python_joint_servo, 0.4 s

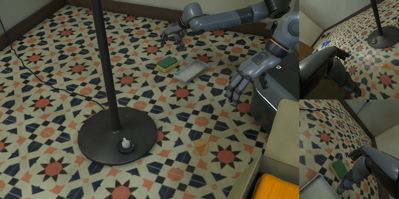R joints -20 31 10 103 1 -66 47, 379 -578 156, -12 -9 -99, 64 -77 0, 95, tips 17 -9 123, 29 102 124, 6 103 125, -18 103 121. L joints 9 11 -40 139 -12 -111 38, 423 81 374, 0 0 -100, -100 0 0, 96, tips 17 13 122, 29 -106 123, 6 -107 125, -18 -107 121. Torso joints 54. Camera 937 753 1026, -23 -73 -64, -94 34 -6
right.servo_j([-0.353, 0.543, 0.182, 1.792, 0.022, -1.154, 0.827])
right.gripper.move(0.095)
right.move_thumb(0.017, -0.009, 0.123)
right.move_index(0.029, 0.102, 0.124)
right.move_middle(0.006, 0.103, 0.125)
right.move_ring(-0.018, 0.103, 0.121)
left.servo_j([0.159, 0.193, -0.693, 2.423, -0.206, -1.933, 0.665])
left.gripper.move(0.096)
left.move_thumb(0.017, 0.013, 0.122)
left.move_index(0.029, -0.106, 0.123)
left.move_middle(0.006, -0.107, 0.125)
left.move_ring(-0.018, -0.107, 0.121)
torso.move(0.054)

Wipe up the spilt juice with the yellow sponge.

right.servo_j([-0.087, 0.529, 0.159, 1.394, -0.116, -1.199, 1.023])
right.gripper.move(0.090)
right.move_thumb(0.017, -0.007, 0.124)
right.move_index(0.029, 0.101, 0.125)
right.move_middle(0.006, 0.101, 0.124)
right.move_ring(-0.018, 0.102, 0.121)
left.servo_j([0.159, 0.192, -0.693, 2.422, -0.207, -1.933, 0.666])
